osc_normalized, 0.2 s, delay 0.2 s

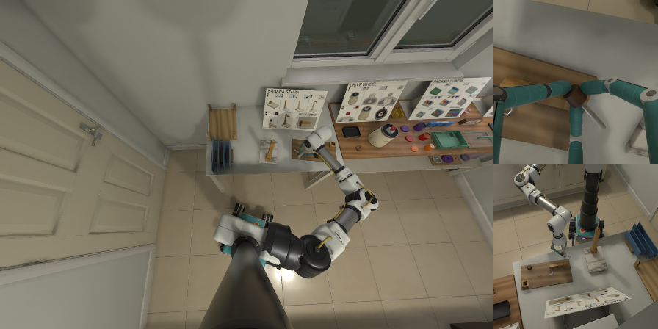R 618 -187 91, 3 7 -100, -3 100 7, 15, tips 0 -13 199, 10 7 199, -15 9 199. Base. Camera 44 10 1138, 34 12 -93, 33 -94 -1

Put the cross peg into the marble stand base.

[-0.079, 0.159, -0.019, 0.001, -0.007, 0.231, 1.00, 0.000, 0.000, 0.000, 0.000, 0.000, 0.000, 0.000, 0.000, 0.000, 0.000, 0.000, 0.000]
